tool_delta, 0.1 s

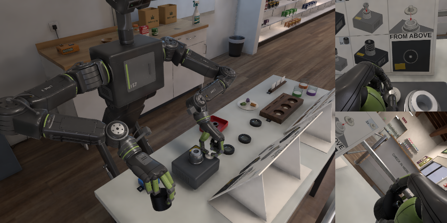R -36 566 423, 22 89 -40, 75 -42 -51, 46, tips 15 15 124, 24 75 126, 7 77 126, -10 43 56, -22 42 51. L 144 661 677, -22 87 -45, -90 0 44, 1, tips 18 -35 106, 19 -57 107, 6 -43 71, -10 -40 63, -21 -39 57. Base. Camera 734, -2 55 84, 100 3 0

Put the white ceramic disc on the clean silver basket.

R500500499500500500485t502528494i499489498m500485496r500500500l500500500 L502500497500500500499t500492497i501506497m500500497r500500497l501499498 B500500500
